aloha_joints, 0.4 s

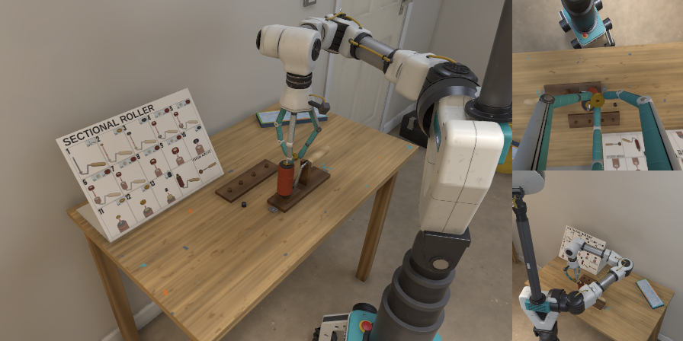R joints 101 45 -80 121 -79 100 -133, 386 -106 981, 0 0 -100, 86 51 0, 24, tips 0 -18 199, 15 10 199, -17 9 199. Torso joints 286. Base. Camera 240 731 1555, 23 -77 -59, -96 -29 1
[1.756, 0.784, -1.395, 2.113, -1.387, 1.744, -2.324, 0.14, 0.000, -0.018, 0.199, 0.015, 0.010, 0.199, -0.017, 0.009, 0.199, 0.286, 0.000, 0.000, 0.000]

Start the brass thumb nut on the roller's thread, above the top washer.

[1.782, 0.837, -1.335, 2.053, -1.343, 1.819, -2.659, 0.05, 0.000, -0.010, 0.196, 0.004, 0.003, 0.195, -0.003, 0.002, 0.194, 0.286, 0.000, 0.000, 0.000]
